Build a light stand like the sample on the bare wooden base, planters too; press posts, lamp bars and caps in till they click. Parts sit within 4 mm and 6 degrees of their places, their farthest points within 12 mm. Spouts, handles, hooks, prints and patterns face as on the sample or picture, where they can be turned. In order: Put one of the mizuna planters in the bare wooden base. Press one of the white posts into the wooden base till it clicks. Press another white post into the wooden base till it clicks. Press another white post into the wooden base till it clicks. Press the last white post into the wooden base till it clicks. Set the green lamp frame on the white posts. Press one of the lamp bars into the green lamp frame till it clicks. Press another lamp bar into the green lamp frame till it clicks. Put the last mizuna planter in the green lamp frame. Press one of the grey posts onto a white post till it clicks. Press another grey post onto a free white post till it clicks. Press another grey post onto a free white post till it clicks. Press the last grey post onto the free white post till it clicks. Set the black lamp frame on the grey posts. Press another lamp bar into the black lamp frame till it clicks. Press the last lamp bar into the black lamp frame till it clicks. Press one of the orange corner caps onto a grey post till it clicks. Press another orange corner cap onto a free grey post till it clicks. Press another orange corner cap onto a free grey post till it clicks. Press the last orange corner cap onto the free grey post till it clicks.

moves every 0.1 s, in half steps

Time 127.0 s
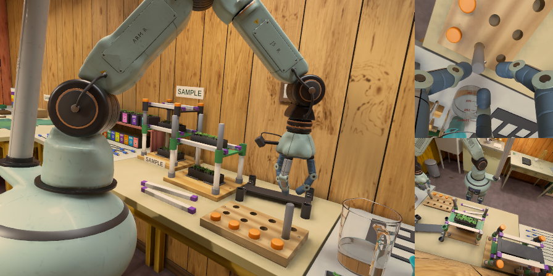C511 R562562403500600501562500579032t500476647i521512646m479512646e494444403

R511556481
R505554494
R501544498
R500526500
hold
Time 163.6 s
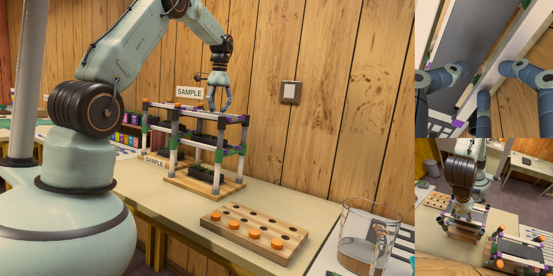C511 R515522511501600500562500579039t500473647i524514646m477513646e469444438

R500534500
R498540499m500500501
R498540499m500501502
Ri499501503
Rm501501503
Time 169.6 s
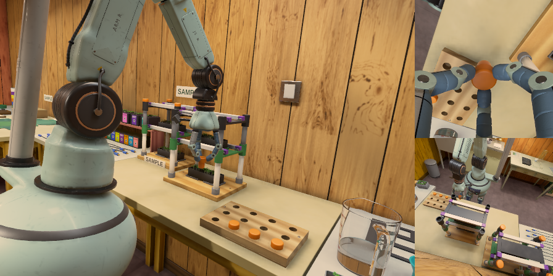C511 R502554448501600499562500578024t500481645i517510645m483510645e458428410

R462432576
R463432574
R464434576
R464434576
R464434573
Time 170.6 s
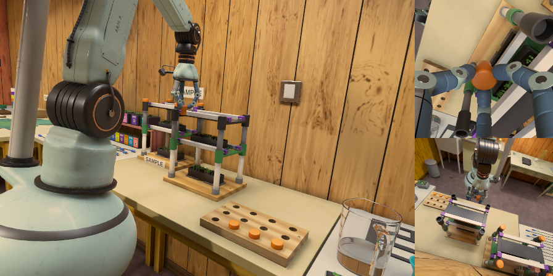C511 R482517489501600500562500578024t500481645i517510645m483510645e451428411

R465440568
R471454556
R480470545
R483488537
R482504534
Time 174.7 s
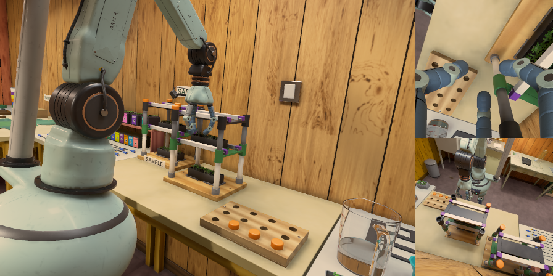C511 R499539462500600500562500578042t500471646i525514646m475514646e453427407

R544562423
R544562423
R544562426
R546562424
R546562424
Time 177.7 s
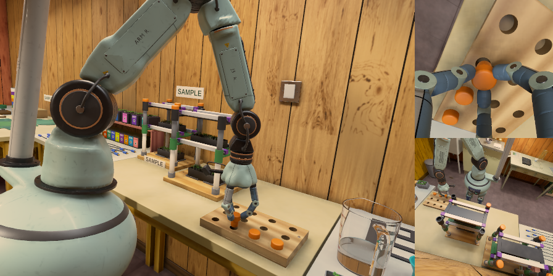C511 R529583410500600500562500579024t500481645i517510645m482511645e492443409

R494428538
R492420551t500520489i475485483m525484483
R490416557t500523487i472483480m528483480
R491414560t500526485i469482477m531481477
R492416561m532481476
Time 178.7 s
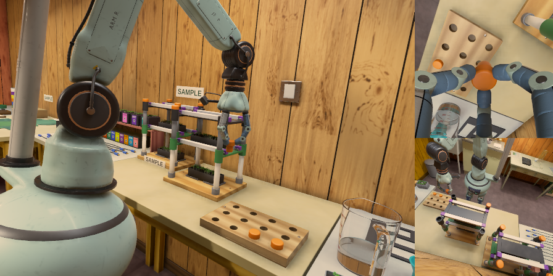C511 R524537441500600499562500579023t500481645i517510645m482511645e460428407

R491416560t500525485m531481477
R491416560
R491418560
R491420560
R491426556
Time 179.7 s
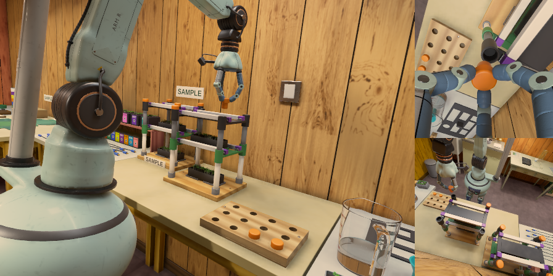C511 R519509468500600499562500579023t500481645i517510645m482511645e457428410

R497532518
R498524509
hold
hold
hold
R497506500
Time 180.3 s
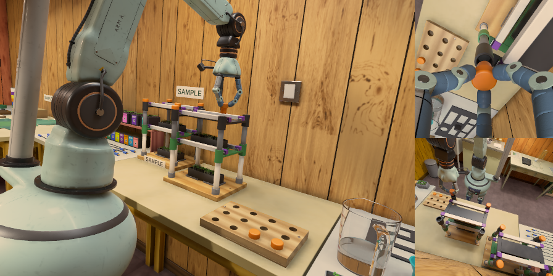C511 R519513470500600500562500579023t500481645i517510645m482511645e459429411

R494512501
R496522502
R499530502
R500534500
R500534500m531480476
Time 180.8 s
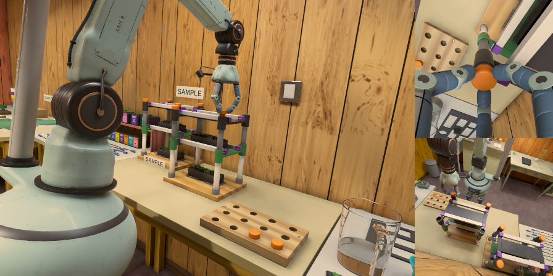C511 R518519470500600499562500579023t500481645i517510645m482511645e459429413

R500534500
R498536499
R500538500i469482477m531482477
hold
hold
hold
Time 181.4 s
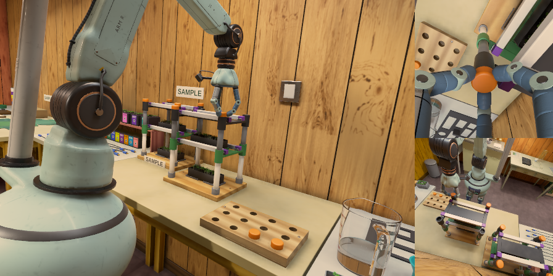C511 R518522470501600500562499579023t500482644i516510644m482511643e460429413

R502516501t500513494i483490491m517490491
R502500501t500499500i499500500m501500500
R502500501t500498500i501500500m499500500
R500496500t500497500i502501500m498501500
R502476494
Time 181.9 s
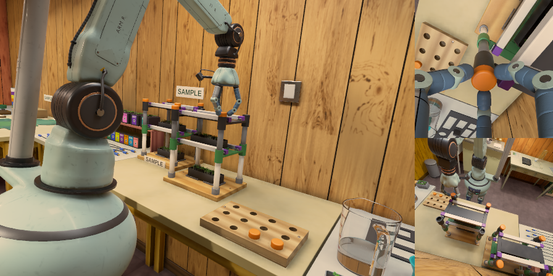C511 R518520470500600500562500579030t500478644i519512645m479512644e460430413

R506456485500502500500
R511456471m501500500
R517470460500504500500t500497501i503502501m498501501
R520490455t500495502i505502502m497502502
R521508454500504500500t500495502i505502502m496502502
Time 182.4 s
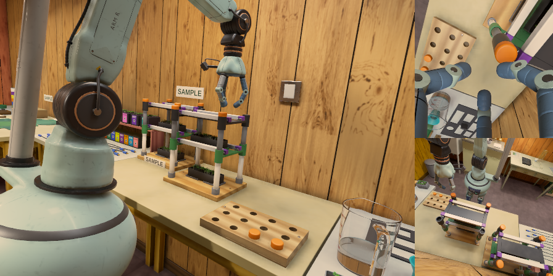C511 R522513460500600500564500577036t500474646i522513646m478514646e457428408

R527532443500506500500
R532552429497508500500t500498501
R534566423498508499500i501501500
R533574425500508500500t500499500m499500500
R530574428500506500500
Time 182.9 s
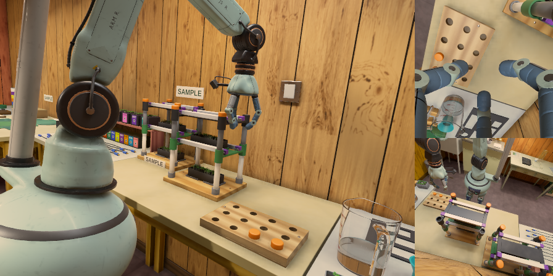C511 R531529441499600500569500572041t500471647i525514646m475514646e460428407

R533576428498506499500
R533576428498508499500
R532576426498508499500
R532576426498506499500
R532576426498506499500
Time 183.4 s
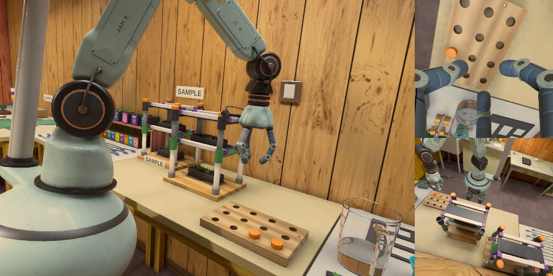C511 R540550421499600500573501568042t500471647i525515646m475514646e472432407

R532578426500508500500
R533576428500508500500
R533574428498506499500
R532576426500506497500
R532576426500506497500
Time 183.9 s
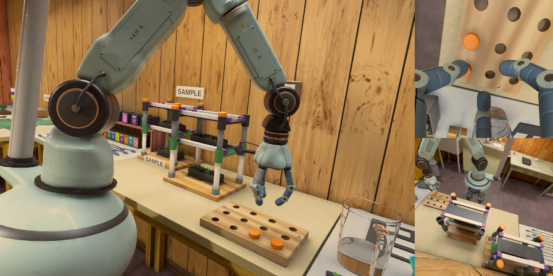C511 R549571401499600501578500563042t500471647i525515646m475514646e491441403

R530574428498508499500
R524568443
R518562461498504499500
R509556482
R502544494
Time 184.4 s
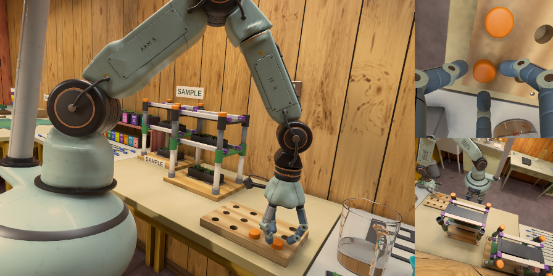C511 R554588390499600500580501560042t500471647i525515646m475514646e506453398

R500526500
hold
hold
hold
R500502500t500511500i491494500m509495500
R503504500t500507498i492495497m508495497
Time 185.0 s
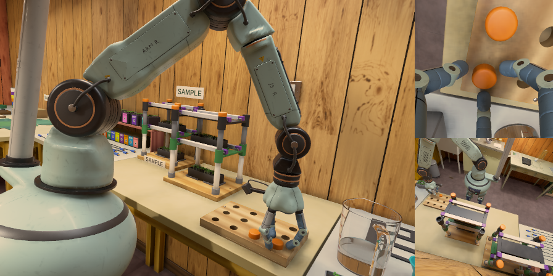C511 R554590390499600500580501560037t500474647i523513646m477513647e507455398

Rt500503500i497498500m503498500
Rt500501500i500500501m500500501
Rt500512496i486492494m514492494
Rt500523489i473485483m527485483
R500498500t500527484i467481475m533481475
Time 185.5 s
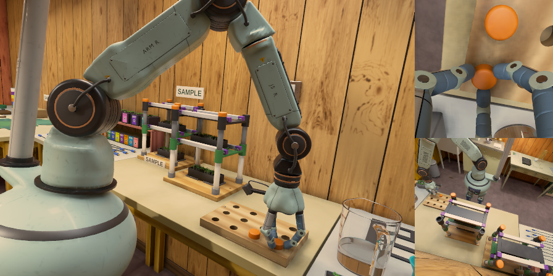C511 R554591390499600500580501560024t500480646i518510646m482510646e508455398

R500492500t500525485i469482477m531482477
R500472500t500524486i470483478m531483478
R499450504
R499440519500504500500m531483477
R497442538500508500500
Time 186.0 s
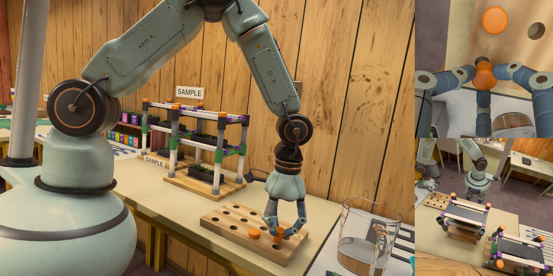C511 R554581392500600500581500559023t500481645i517510645m482510645e502449399

R495442561500512500500
R495440578500514500500
R493438587502516501500i469482477
R494438590502518501500
R492438588502518501500
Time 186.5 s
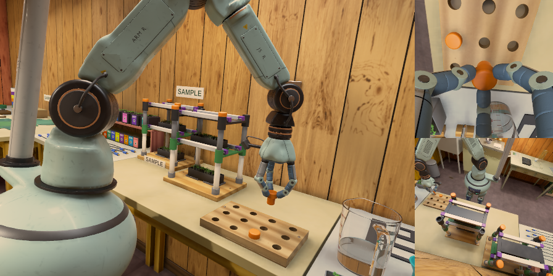C511 R552565412500600500588500547023t500481645i517510645m482510645e490442407

R492438588500518500500
R492440588500518500500
R494440590502518501500
R494438590502518501500
R493440587502518501500
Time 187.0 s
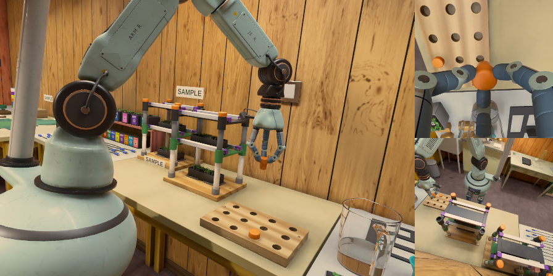C511 R550548437500600499595500531023t500481645i517510645m482510645e481438413

R493440587502518501500
R493440587502516501500
R492438588500516500500
R492438588500518500500
R492440588503518500500
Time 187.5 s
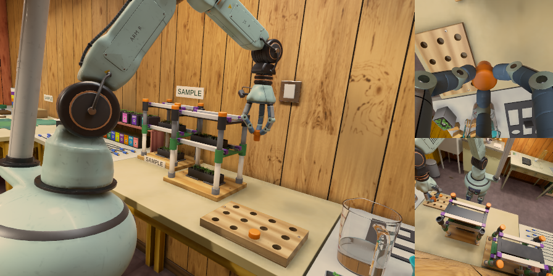C511 R548531461500600499599500515023t500481645i517510645m482510645e478438419

R494440590503518500500
R494440590502518501500
R493440587500516500500
R493440587500516500500
R493444584502516501500
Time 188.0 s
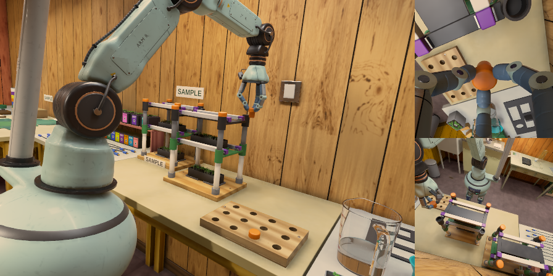C511 R546514485500600499600500498023t500481645i517510645m482510645e480444429

R492456571502514501500
R494470555500512500500
R497488545500510500500
R498504540502508501500
R500524530502506501500
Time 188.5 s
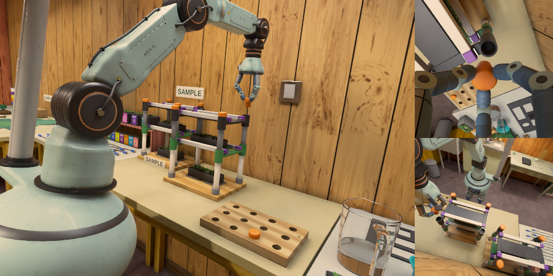C511 R545508500500600500599500487023t500481645i517510645m482510645e484452438

R500534520501504498500
R499524512
hold
hold
hold
hold
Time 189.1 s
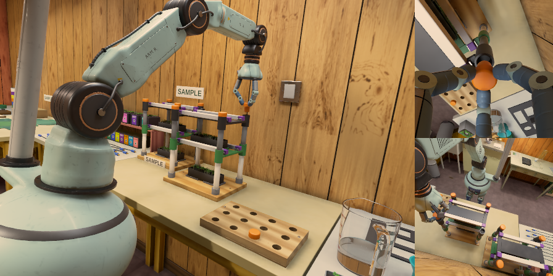C511 R545512503500600500599500486023t500481645i517510645m482510645e485454440

R500508500499500502500
R500516500
R500526500
R500534500
R500538500
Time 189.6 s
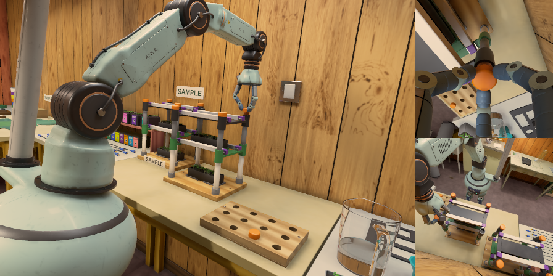C511 R545519503500600500599500486023t500481645i517510645m482510645e485454440

R500538500m532484477
R500538500
R500546500
R502546501t500524486m531482477
hold
hold
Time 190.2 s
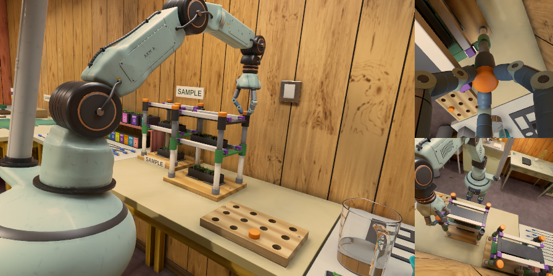C511 R544522503501600501599499486023t500483644i518510644m483511643e485454440

R502520501t500512495i482490492m517490492
R502502501t500500501i499500500m501500500
R502500501t500498500i501501500m499501500
R501498498t500497499i503502500m498502500
R500478493i502501500
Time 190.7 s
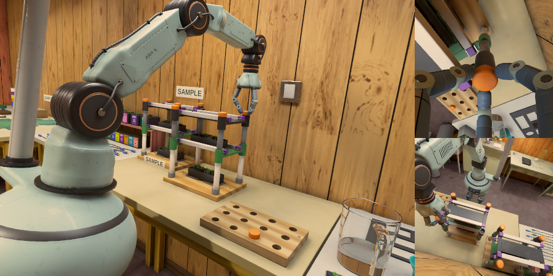C511 R544521503500600500599500486029t500479644i520512645m480512644e485454440

R501456486
R500454470
R498470459t500496502i502501501m498501501
R499492454t500495502i503501501m496501501
R500510453t500495502i503502501m496501502
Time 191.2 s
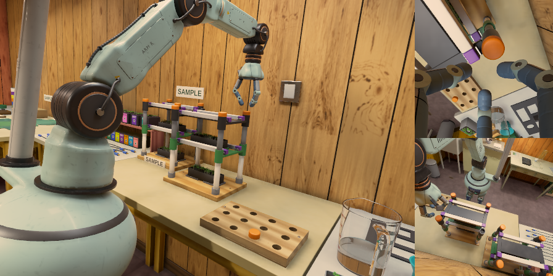C511 R544513495500600500599500486035t500475645i523513645m478513645e482448434

R498530439t500496501i502501501
R496546425m498501501
R495556415i501501501
R497562409
R497564409
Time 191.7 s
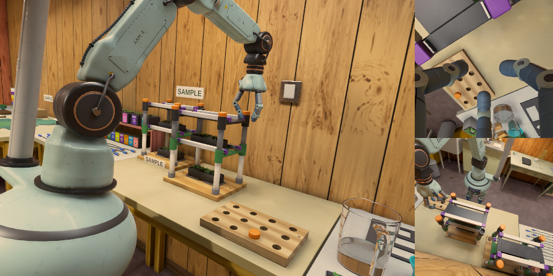C511 R544526474500600500599500486042t500471646i525515647m475514646e477440423

R496566410
R498566412
R498566412
R496568410
R496568410
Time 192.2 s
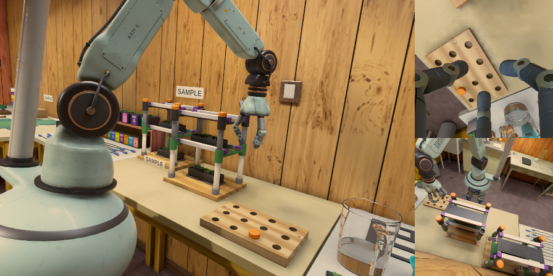C511 R543544450499600500599501486042t500471646i525515647m475515646e477436416

R496566410
R498566412
R498568412
R496568410
R496566410
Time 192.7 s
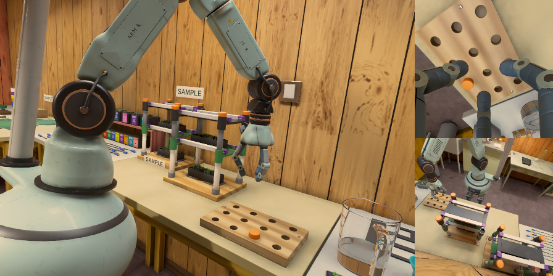C511 R542562425499600500599501486042t500471646i525515647m475515646e483438411

R496566410
R496568410
R498566414
R497562433
R497558453
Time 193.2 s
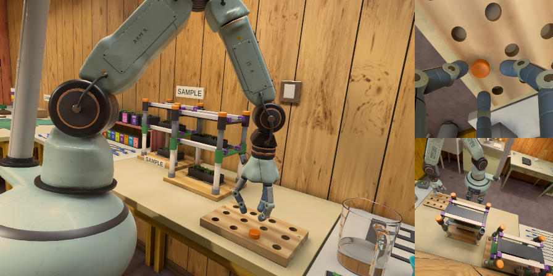C511 R541580403499600501599501486042t500471646i525515647m475515646e495444404

R499552477
R499544494
R500528500498500499500
hold
hold
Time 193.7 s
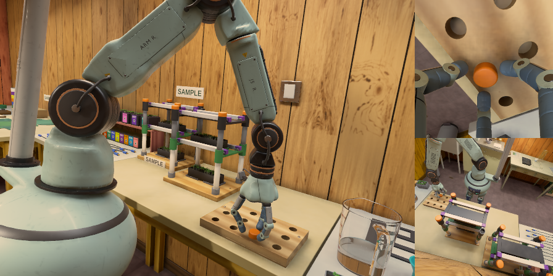C511 R541590400499600500599501486042t500471646i525515647m475515646e502450404

hold
R502504501t500511500i490494500m509494500
R503508500t500506498i491494496m508495497
R503506500t500502500i496498499m503498500
Rt500501501
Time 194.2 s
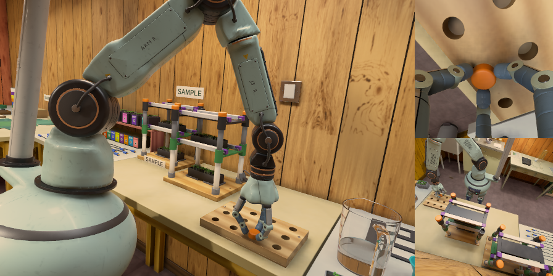C511 R541591400499600500599501486030t500477646i519511646m480511646e502451404

Rt500510496i486493494m513493494
Rt500521490i474485484m527485484
R500498500t500527484i467481475m534481475
R500492500t500520489i473484482m527485482
R500472500t500517492i477487486m523488486
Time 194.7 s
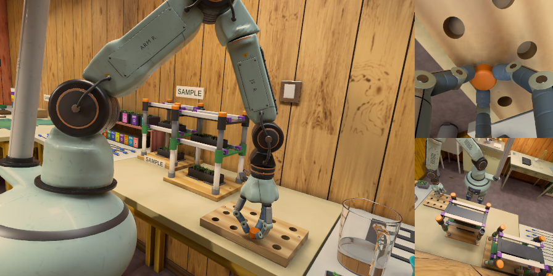C511 R541589400499600500599501486024t500480645i517510645m482509645e502450404

R499450504m524488486
R493436520
R487432538
R485426554500500500500
R483422564t500520490i473485483m527486483
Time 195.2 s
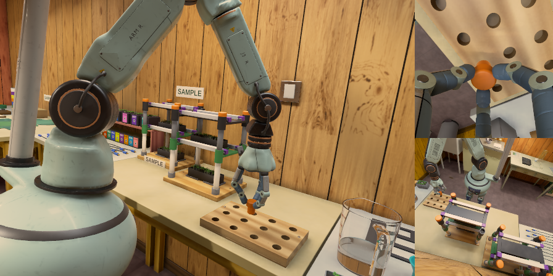C511 R539571409500600500599500486024t500480645i517510645m482509645e488440406

R479420569t500523487i470484479m530484479
R480422567t500525485i468482476m532483476
R480422567
R479420569
R479420569t500524486
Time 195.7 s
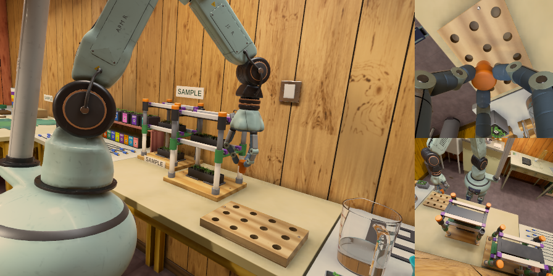C511 R533549428500600499599500486023t500481645i517510645m482510645e470431408

R480422567
R482420569
R480422567
R479422569
R479422569
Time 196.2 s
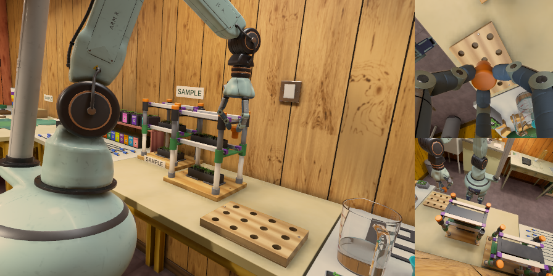C511 R527527446500600499599500486023t500481645i517510645m482510645e460428407

R480420567
R481422570
R479434576
R476446584
R471468593
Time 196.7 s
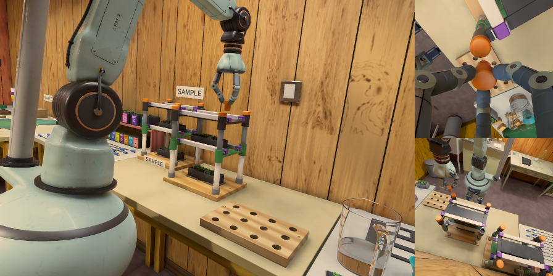C511 R521509467500600499599499486023t500481645i517510645m482510645e458428410

R470488599
R471496600
R472498603
R470498605
R469498604
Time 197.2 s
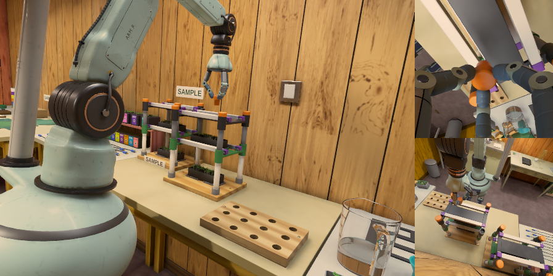C511 R513508495500600499599499486023t500481645i517510645m482510645e463434423

R470498602
R471498600
R468498601
R468498601502500501500
R471498598
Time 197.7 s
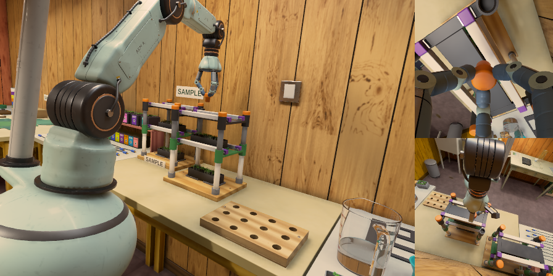C511 R505507523500600499599500485023t500481645i517510645m482510645e467447443

R474500590
R480508572
R485514554t500523487i467482475m533483476
R490524535
R495532521t500518491i473485482m528486482
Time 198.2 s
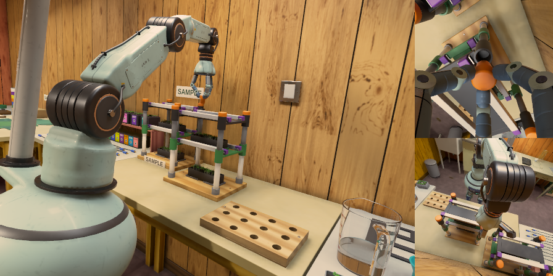C511 R500511539500600499599500485023t500481645i517510645m482510645e468463460

R498522509t500515493i476487485m525488486
R500508503
hold
hold
R498504499500500497500
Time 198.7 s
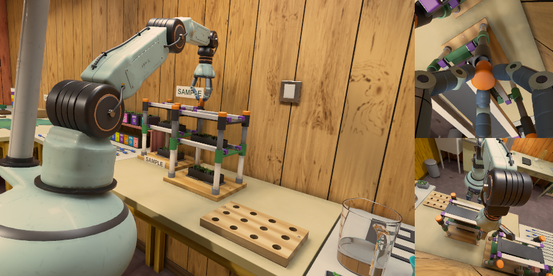C511 R500513539500600499599500485024t500480645i517510645m482510646e468464460

R497510498496500495500
R496518499
R497528500
R500530500
R500528500
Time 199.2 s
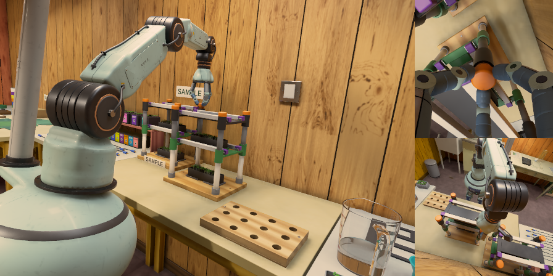C511 R499519539502600498599497485024t500480645i517510645m482510646e467463460

R500528500
R500528500
R500536500t500517491i474486483m527488483
R502544501t500521488i472484481m528485481
R500542503t500523487i470482479m531483479
